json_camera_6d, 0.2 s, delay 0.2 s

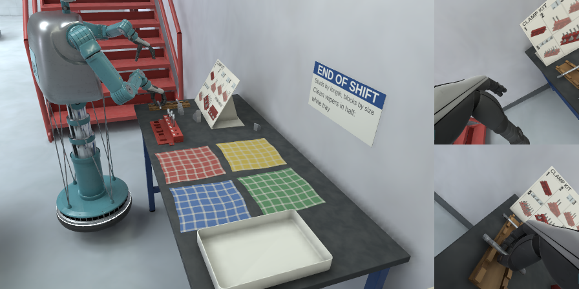R -354 -245 2082, 3 86 50, 95 -18 25, 8, tips 15 36 124, 21 59 125, 5 59 125. L -451 -541 2141, -2 87 49, -84 25 -49, 96, tips 15 12 123, 21 -106 124, 4 -106 125. Base. Camera 834, 2 -87 -49
{"right": {"position": [-0.354, -0.245, 2.082], "rotation": [-0.304, -0.471, 0.828, 0.952, -0.177, 0.249], "gripper": 0.008, "thumb": [0.015, 0.036, 0.124], "index": [0.021, 0.059, 0.125], "middle": [0.005, 0.059, 0.125]}, "left": {"position": [-0.451, -0.541, 2.141], "rotation": [0.547, 0.419, -0.724, -0.837, 0.252, -0.486], "gripper": 0.096, "thumb": [0.015, 0.012, 0.123], "index": [0.021, -0.106, 0.124], "middle": [0.004, -0.106, 0.125]}, "base": [0.000, 0.000, 0.000]}

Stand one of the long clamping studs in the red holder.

{"right": {"position": [-0.355, -0.249, 2.080], "rotation": [-0.304, -0.471, 0.828, 0.952, -0.177, 0.249], "gripper": 0.000, "thumb": [0.016, 0.043, 0.122], "index": [0.021, 0.053, 0.123], "middle": [0.005, 0.057, 0.124]}, "left": {"position": [-0.452, -0.541, 2.141], "rotation": [0.547, 0.419, -0.725, -0.837, 0.252, -0.486], "gripper": 0.096, "thumb": [0.015, 0.012, 0.123], "index": [0.021, -0.106, 0.124], "middle": [0.004, -0.106, 0.125]}, "base": [0.000, 0.000, 0.000]}
